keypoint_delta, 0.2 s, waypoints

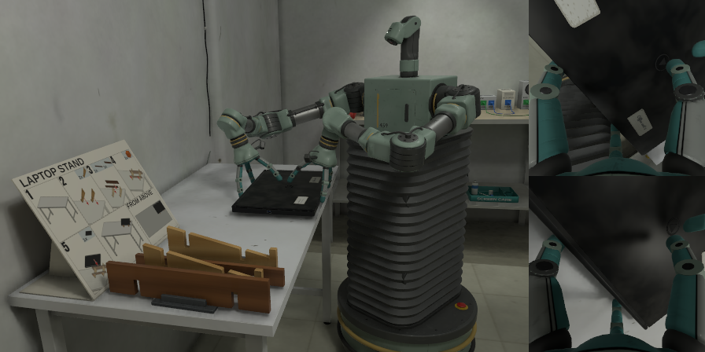R -43 448 1516, 34 94 -6, 22 -14 -97, 142, tips 0 -83 146, 71 41 147, -70 40 147. L 145 451 1468, -30 95 12, -92 -32 22, 142, tips 0 82 147, 71 -41 147, -69 -44 147. Base. Camera 1245, -1 27 96, 100 5 0

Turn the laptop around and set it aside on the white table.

R512515499512499488512490507t500526507i500500500m545506502 L490509517496488498473501504t500500500i476546502m513547501 B500500501
